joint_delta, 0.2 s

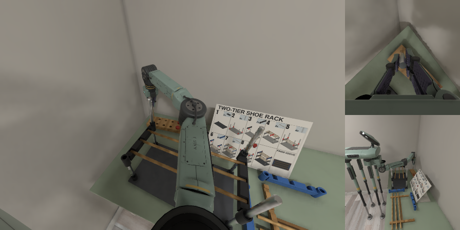R joints -7 97 -84 52 -90 87 10, 822 403 161, 14 15 -98, 75 -66 0, 15. Torso joints 604. Base. Camera 237 30 623, 72 26 -64, 34 -94 0

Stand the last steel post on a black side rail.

R493536515487519535491486
